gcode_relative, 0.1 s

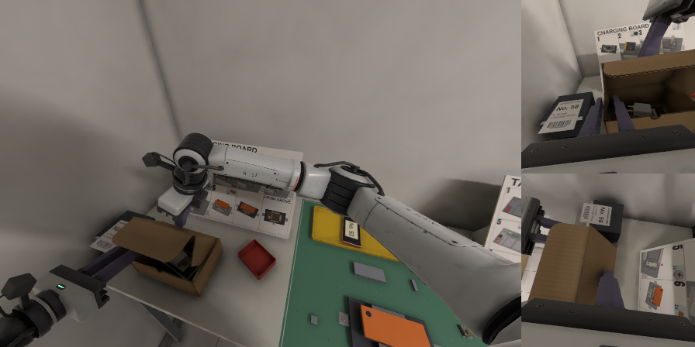R 532 88 990, 24 33 -91, 81 -58 0, 0. L 522 208 951, 78 -55 -29, -57 -82 0, 26. Base. Head -18 35. Camera 154 -27 1382, 78 -25 -57, -31 -95 0

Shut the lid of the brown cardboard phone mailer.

T1 G91 G1 X-1.1 Y0.2 Z-0.9
T2 G91 G1 X-0.9 Y0.3 Z0.8 A0.0 B0.0 C0.0 S25.8
